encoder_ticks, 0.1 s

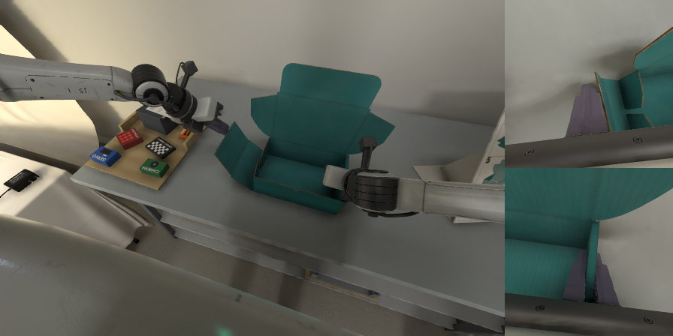R joints 86 34 -114 115 -151 71 103, 540 -128 21, 69 -1 -73, -2 -100 -1, 9. L joints 105 62 -120 109 -96 34 50, 548 216 89, 49 -39 -78, -11 -92 38, 0. Torso joints 346. Base. Head 17 52. Camera 140 23 488, 59 18 -79, 29 -96 0
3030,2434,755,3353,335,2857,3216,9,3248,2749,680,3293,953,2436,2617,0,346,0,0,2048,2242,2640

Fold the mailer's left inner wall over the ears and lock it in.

3012,2427,741,3349,279,2865,3244,0,3280,2690,695,3338,844,2492,2784,13,346,0,0,2048,2241,2640
